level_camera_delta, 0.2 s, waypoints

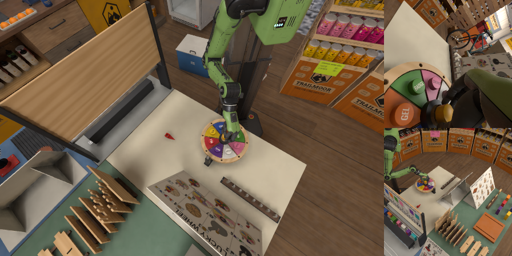R 115 762 351, -34 92 -18, 40 -3 -92, 30, tips 15 23 125, 24 67 126, 6 70 126, -10 40 66. Base. Camera 849, -6 89 46, 100 6 0

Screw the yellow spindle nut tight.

R500499500498490508496t500505500i500499500m501501500r500500499 B500500500
